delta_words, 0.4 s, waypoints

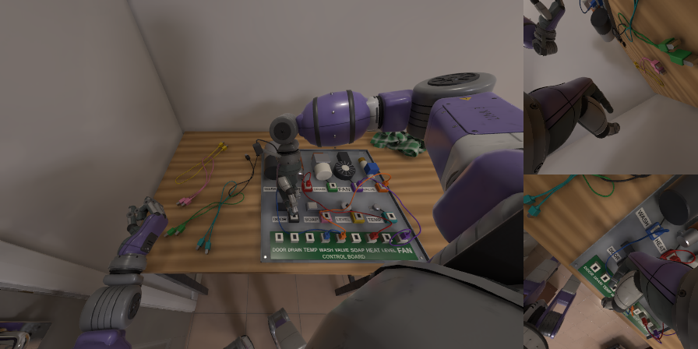R 86 435 237, 25 42 -87, -7 91 41, 13, tips 15 27 124, 15 67 125, 6 43 74, -10 40 66. L -322 410 237, -65 -4 76, -76 5 -65, 12, tips 15 -27 124, 15 -66 125, 6 -43 74, -10 -40 66. Base. Head -28 50. Camera 1410, 0 77 64, 100 0 0

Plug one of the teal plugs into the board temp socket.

R left 75 down 15 away 2 tipnear 3 ccw 17 tipleft 25 open 1t500500500i500500500m500500500r500500500 L right 0t500500500i500500501m500500500r500500500 B500500500
